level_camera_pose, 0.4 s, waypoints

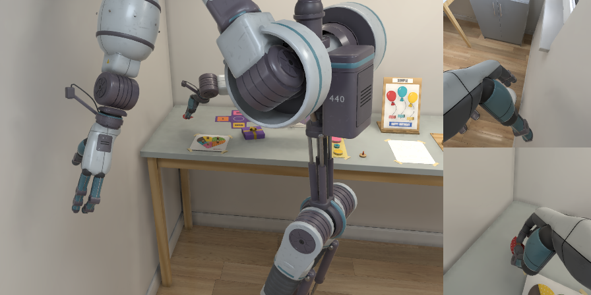R -176 700 1699, -44 90 2, 5 0 100, 0, tips 25 46 133, 27 73 135, 9 56 79. L -368 515 832, -57 80 21, -27 -42 86, 119, tips 21 14 152, 30 -130 154, 6 -130 154. Base. Camera 788, -1 45 89, 100 2 0
R456675675456590502505500600000t500500500i500500500m500500500 L408629458443580521473458586119t500500500i500500500m500500500 B500500500

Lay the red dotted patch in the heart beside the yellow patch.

R467680662459590515533500594000t500504498i501496498
